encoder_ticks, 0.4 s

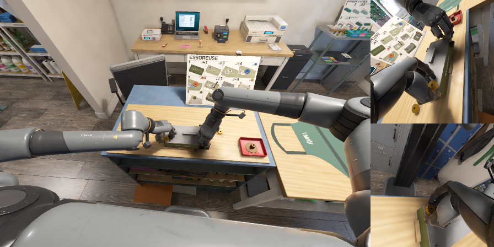R joints 72 49 -83 97 121 -71 -94, 452 -68 82, 0 1 -100, -82 58 1, 33, tips 16 22 124, 26 72 125, 6 71 125, -13 41 66. L joints 37 78 -73 133 38 -36 34, 442 135 80, -1 1 -100, -68 74 2, 33, tips 17 -22 124, 26 -72 125, 6 -71 125, -13 -40 66. Torso joints 747. Base. Head 6 53. Camera 124 8 643, 60 6 -80, 10 -99 0
2864,2605,1099,3155,3424,1237,982,33,16,22,124,26,72,125,6,71,125,-13,41,66,2473,2937,1223,3559,2482,1635,2432,33,17,-22,124,26,-72,125,6,-71,125,-13,-40,66,747,0,0,2048,2116,2652

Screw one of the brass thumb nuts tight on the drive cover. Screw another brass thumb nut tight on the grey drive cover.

2930,2449,1046,3059,3357,992,624,33,16,21,124,26,72,125,6,72,125,-13,41,66,2327,2762,1302,3572,2144,1210,2976,33,17,-22,124,26,-72,125,6,-72,125,-13,-40,66,748,0,0,2048,2116,2652
